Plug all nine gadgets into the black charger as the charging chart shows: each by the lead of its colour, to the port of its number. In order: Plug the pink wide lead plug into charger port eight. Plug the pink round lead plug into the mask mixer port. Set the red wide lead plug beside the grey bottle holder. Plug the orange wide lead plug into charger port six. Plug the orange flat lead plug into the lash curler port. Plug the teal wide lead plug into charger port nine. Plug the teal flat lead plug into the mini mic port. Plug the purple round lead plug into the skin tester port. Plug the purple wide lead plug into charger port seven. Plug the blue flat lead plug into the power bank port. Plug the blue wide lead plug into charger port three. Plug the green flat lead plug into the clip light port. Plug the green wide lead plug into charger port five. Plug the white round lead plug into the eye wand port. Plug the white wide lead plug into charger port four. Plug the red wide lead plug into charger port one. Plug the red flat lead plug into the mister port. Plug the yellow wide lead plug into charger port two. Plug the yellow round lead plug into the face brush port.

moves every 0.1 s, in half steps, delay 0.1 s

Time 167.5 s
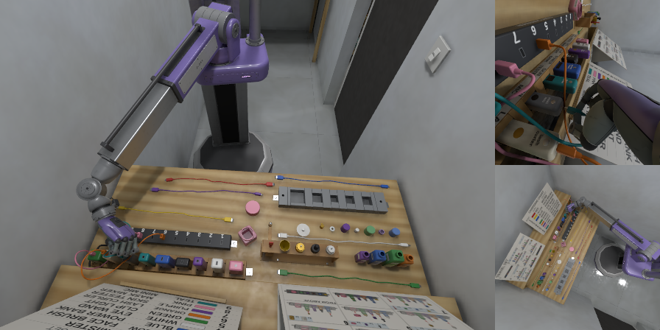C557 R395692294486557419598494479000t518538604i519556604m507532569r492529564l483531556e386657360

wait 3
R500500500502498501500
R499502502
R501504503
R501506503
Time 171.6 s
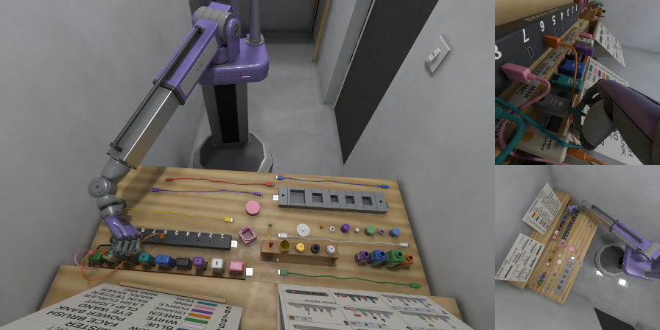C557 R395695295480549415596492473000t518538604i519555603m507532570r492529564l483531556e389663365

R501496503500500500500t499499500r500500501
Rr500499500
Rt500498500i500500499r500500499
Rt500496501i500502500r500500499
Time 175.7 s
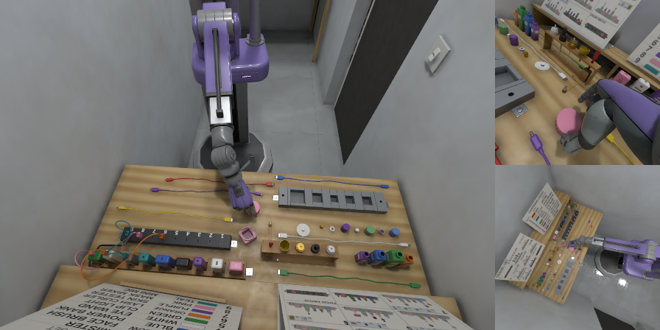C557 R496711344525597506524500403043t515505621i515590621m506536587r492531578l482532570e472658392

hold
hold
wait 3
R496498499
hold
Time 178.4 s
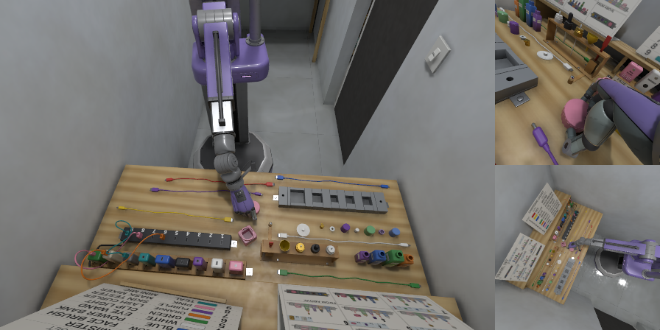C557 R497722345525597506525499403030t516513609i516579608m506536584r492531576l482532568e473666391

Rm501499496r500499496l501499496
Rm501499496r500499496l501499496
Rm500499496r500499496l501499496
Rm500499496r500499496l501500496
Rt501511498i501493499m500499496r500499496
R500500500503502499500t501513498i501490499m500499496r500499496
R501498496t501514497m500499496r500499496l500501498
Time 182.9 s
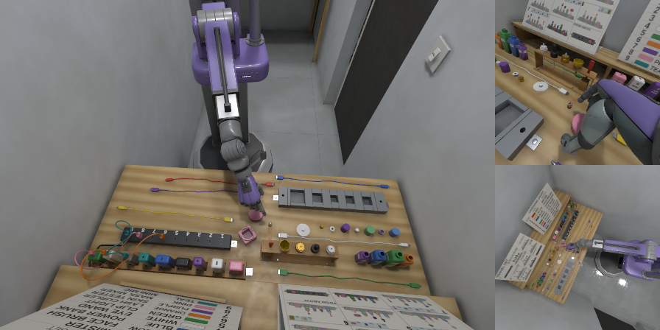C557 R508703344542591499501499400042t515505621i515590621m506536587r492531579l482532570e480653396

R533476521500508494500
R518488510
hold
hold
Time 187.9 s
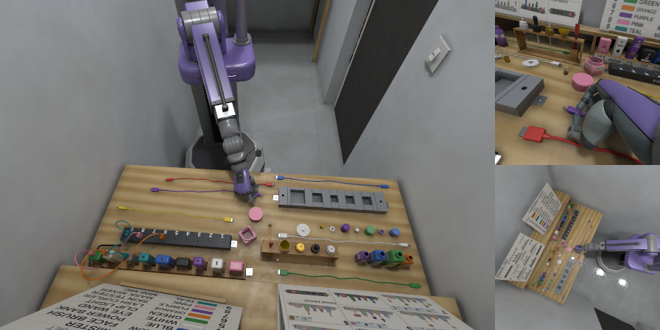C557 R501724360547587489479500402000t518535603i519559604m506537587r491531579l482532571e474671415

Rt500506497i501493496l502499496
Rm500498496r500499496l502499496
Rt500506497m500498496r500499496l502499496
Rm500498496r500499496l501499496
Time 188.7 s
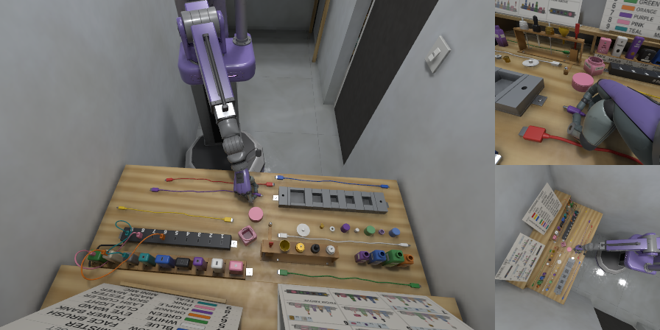C557 R501724361547587489479500402000t518536603i519558604m507533578r492529571l484530561e474671415

R498476499t500508496i502491495m500499496r500499496l500501499
R500460500t500504498i501494497m500499496r500499496l500501499
R499450502t501503498i501495498m500500497r500500496l500501499
R496440501501500504500m500500498l500501499
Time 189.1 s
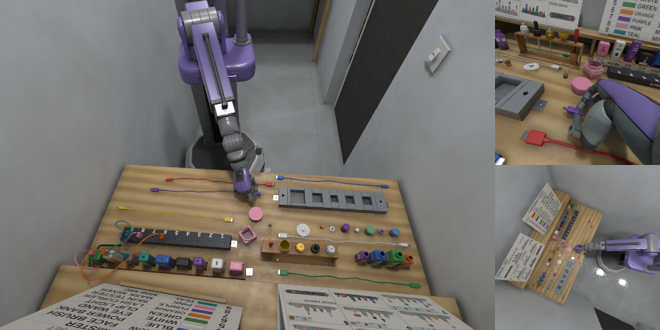C557 R501720360547587489479500402000t518536604i520558604m507532573r492528567l484530558e474667416

R488432498501498509500m500501498
R475420494504498520500i501494497r500501498
R459410491506498534500r500501498
R443402487508498547500t500505497i501493496r500501498
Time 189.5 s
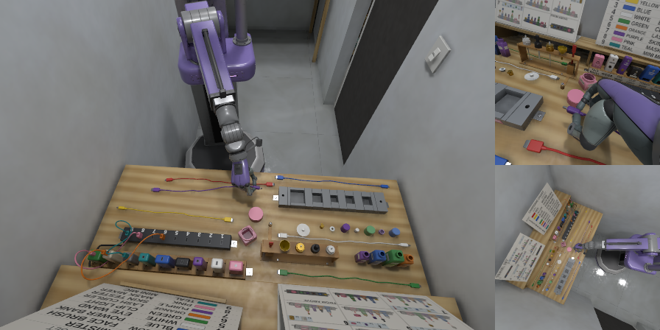C557 R498705360540591491480499402000t518536604i519559604m507532571r492528565l483531557e474654415

R431400485509496556500i501492495
R425400485510496560500t500507496
R425402485509498562500t501508495i502491494
R426404488511498563500t501509495i502490494
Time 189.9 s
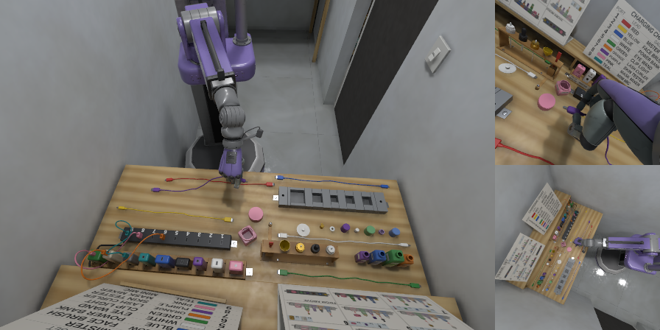C557 R486687357509600496482498402000t518536604i519558604m507532570r492529564l483531557e476633411

R427402491512496565500t501509494i502489493
R431408492512496565500i502490494
R431412492511496567500
R427416492510496565500
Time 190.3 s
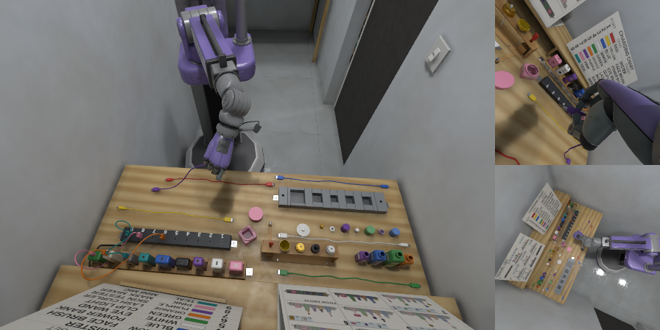C557 R466664355459591504486498401000t518537604i520558604m507532570r492529564l483531557e480618405

R422420493510496560500
R422430495509498549500
R423442496507498536500
R432458501504498520500
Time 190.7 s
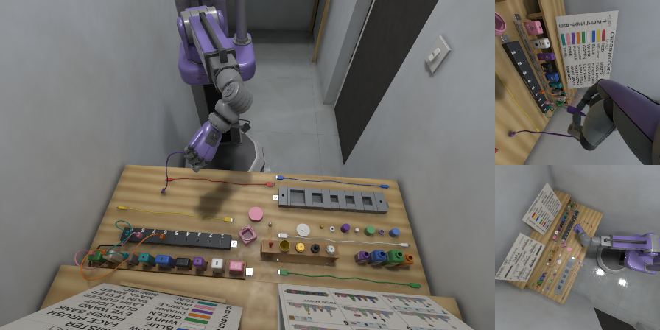C557 R449646353426566508489499401000t518537604i519558604m507532570r492529564l483531557e480613401

R439468507501500509500
R438472522
R436476534499500502500
R438482534
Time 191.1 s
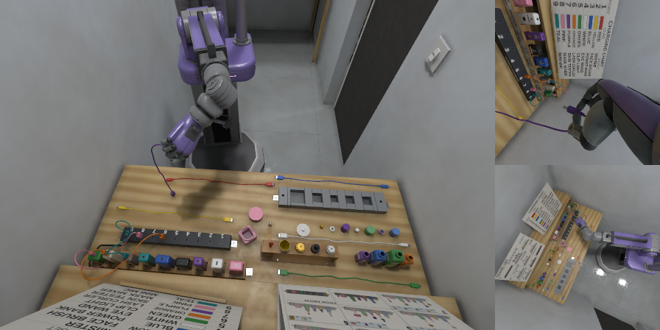C557 R435638355420559508489500401000t518537604i519558604m507532570r492529564l483531557e471609403

R441488525
R440498510
R436510496
R425524484
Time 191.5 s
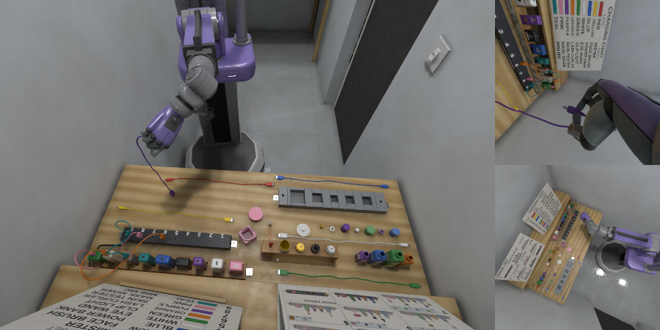C557 R422636359420559508490500401000t518537604i519558604m507532570r492529564l483531557e460607408

R417538472t501508495i502491495
R417548464t501509494i502490494
R423552460
R440548459
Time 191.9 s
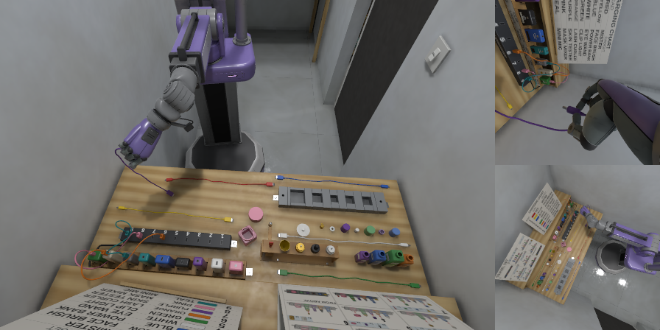C557 R406643354420559509489500401000t518537604i520558604m507532570r492529564l483531557e447613402

R456540462
R477522475
hold
Rt501508495i502492495m500500499
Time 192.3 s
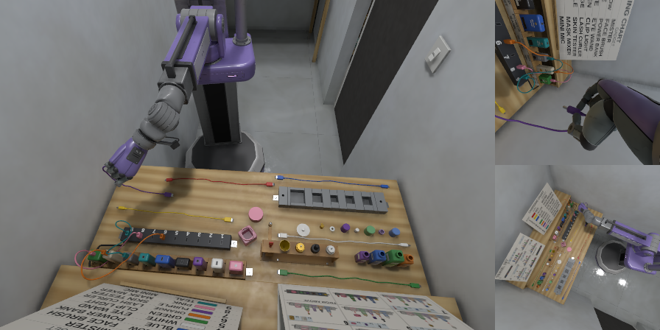C557 R396652346420559509489500401000t518537604i519558604m507532570r492529564l483531557e439620394

R501498503t501504497i501495497r499500498
Rt501503498
hold
hold
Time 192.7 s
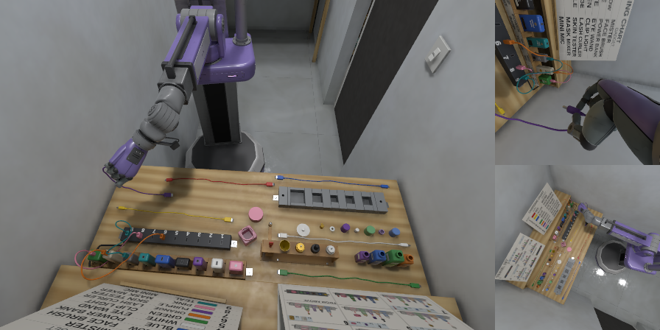C557 R396652346420559508490500401000t519536604i519559604m507532569r492529564l483531557e439620395

Rm500500501
hold
hold
R501500503
R501504490
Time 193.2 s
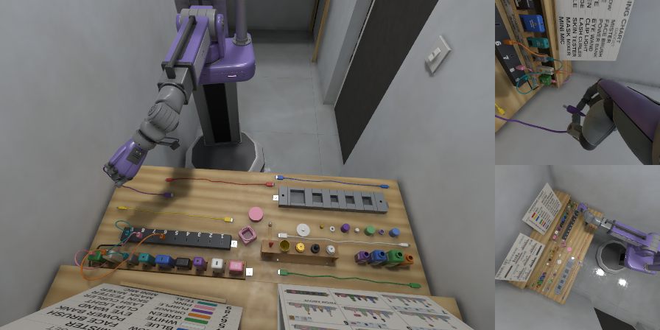C557 R396652346420559508490500401000t519536604i519558604m507532570r492529564l483531556e439620395

R499514470
R499520447
R505520428501498503500
R511520411503496503500
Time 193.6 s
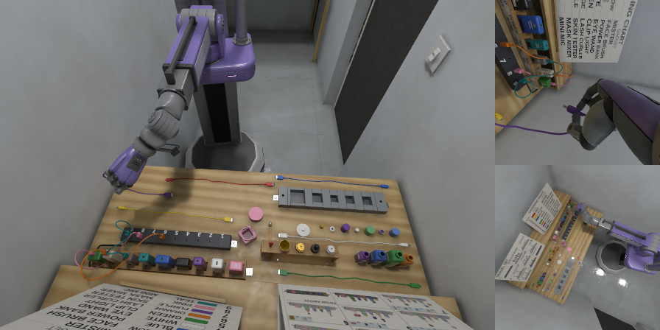C557 R396654340420559508489500401000t519536604i519558604m507532570r492529564l483531556e439622388

R514522401504496501500t500505497i501494497
R519528399504496501500t500506496i501493496
R528534404504496501500t500507496i502492496
R532540411t500508495i502491495
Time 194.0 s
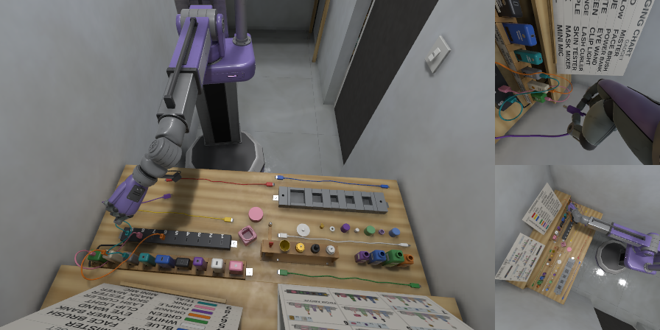C557 R399659321418557509491502400000t519536604i519558604m507532570r492529564l483531556e442627367

R527546425501498503500t500509494i502490494
R521552437t501510494i501490494
R515552450500496500500
R508548469
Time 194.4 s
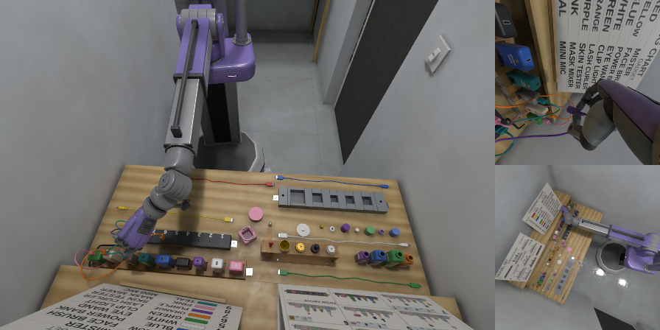C557 R405669303417555509492505400000t518537604i519558604m507532570r492529564l483531556e447636350

R503542486
R501542496t501508495i502491495m500500499
R499540502t500505497i501494497l501500500
R499532502t500504498i501495498
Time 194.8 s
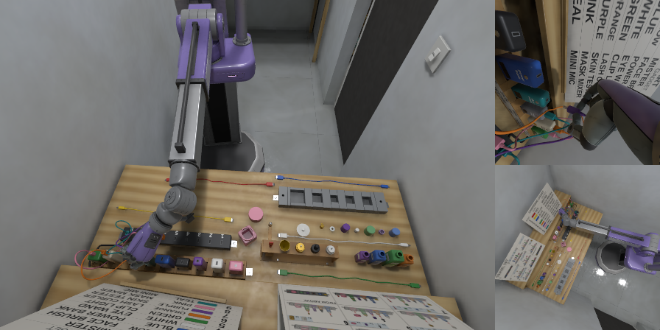C557 R407680297417556508494505400000t518537604i519558604m507532570r492529564l483531556e448645345

R497522501
R497512501r500500499
Rm500500501l500500501
R499500502
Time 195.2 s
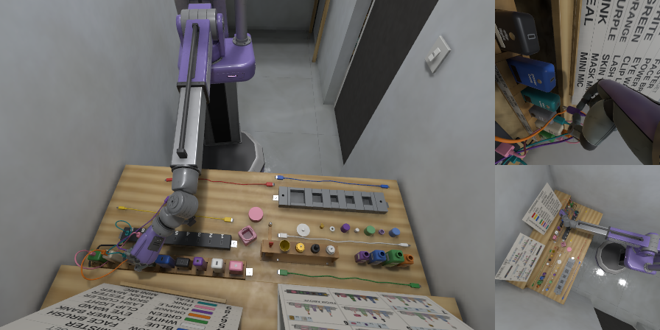C557 R407686296417556508494505400000t518536604i519559605m507532569r492529564l483531556e448650345

hold
hold
R501504503498508499500
R502510501498514499500
R502510501
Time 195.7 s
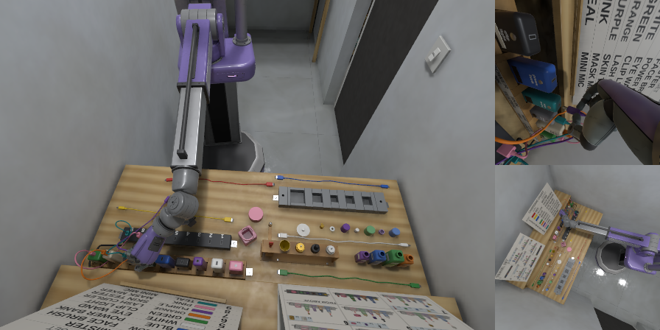C557 R407687297418556509492504400000t518536604i519559605m507532570r492529564l483531556e448650345

R499506502
R499506502
R499506502
hold
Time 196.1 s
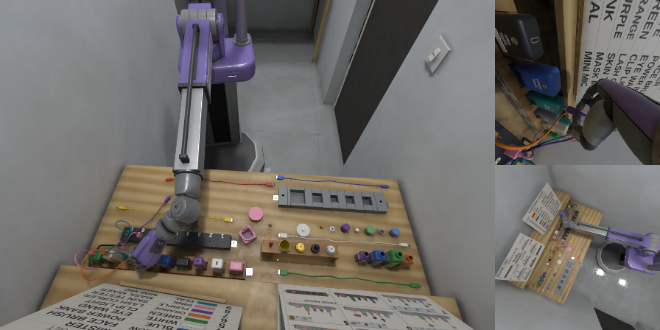C557 R407689297418556512488504401000t518536604i519559605m507532570r492529564l483531556e449652343

R499502502t501505497i501494496l501500501
Rt502506496i501493495
Rt502507496i502492495
Rt502510494i502489493
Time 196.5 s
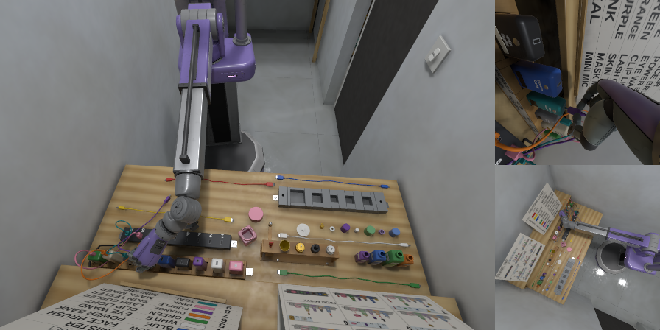C557 R407690296418556512488504401000t517536604i519559604m507532570r492529564l483531556e450653343

R499500502497500503500t503517489i504483488m500500502r500501500l501500502
R501500503494500506500t504521485i505479484m500500501
R503502503494500506500r500500499l501500501
R503502503496500507500t504523484m500500499
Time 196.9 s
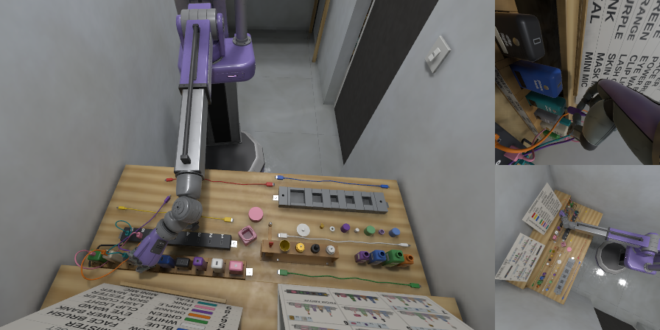C557 R407690296417554511488501401000t518537603i519557603m507532571r492529565l483531557e450654344

R501506503497502503500
R499510502
R497512503500504500500
R497512503
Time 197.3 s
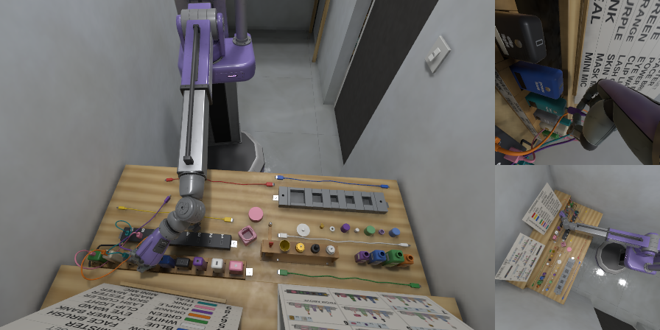C557 R408690297416553510487498401000t517537604i519557603m507532570r492529565l483531557e451656344

R497512501
hold
hold
R497510503500502500500
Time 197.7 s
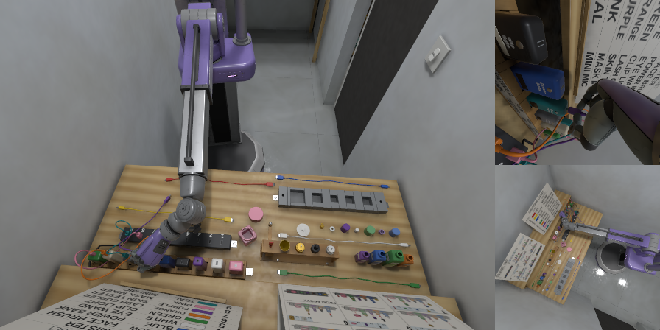C557 R408691297416552512485498401000t517537604i519558603m507532570r492529564l483531557e452657343

R497512503
R497514501499502502500
R496514501499502502500
R495510503497502501500
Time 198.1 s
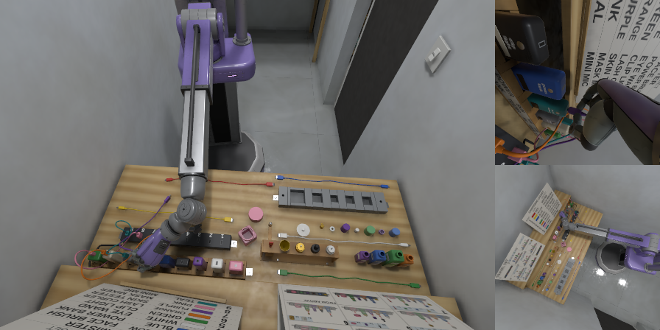C557 R408691297416552512484497401000t517537604i519558603m507532570r492529564l483531557e452658343

R497510503
hold
hold
R497504501
R499500502
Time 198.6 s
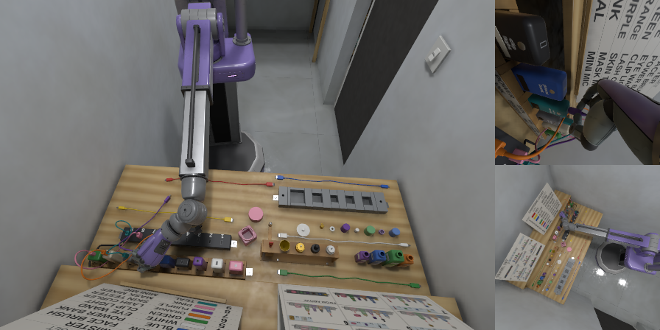C557 R408692297415552512483496401000t517537604i519558603m507532570r492529564l483531557e452658343

R499496502
R499494502t504518488i504484489
Rt501507496i501494497r500500499
Rt499500500i500501500r500500501
